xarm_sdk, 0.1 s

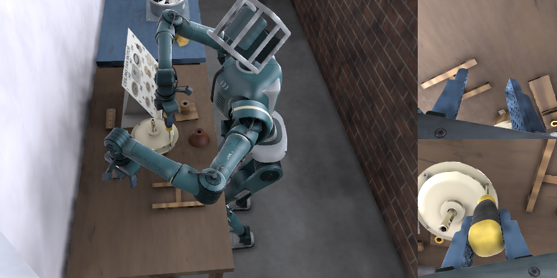R 335 89 260, 0 0 -100, -45 89 0, 29. L 455 391 281, 0 -1 -100, 81 -58 1, 46. Base. Camera 221 1126 1371, -3 -64 -76, -100 1 3
right.set_servo_cartesian([335.0, 89.1, 260.2, -180.0, 0.3, -153.1])
right.set_gripper_position(221)
left.set_servo_cartesian([455.2, 390.8, 281.1, 179.7, 0.3, 54.6])
left.set_gripper_position(353)
base.move(0.0, 0.0, 0.0)

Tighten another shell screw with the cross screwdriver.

right.set_servo_cartesian([335.6, 88.2, 258.2, -180.5, 0.1, -181.6])
right.set_gripper_position(0)
left.set_servo_cartesian([455.4, 391.0, 281.1, 179.7, 0.3, 54.6])
base.move(-0.1, 0.0, 0.0)
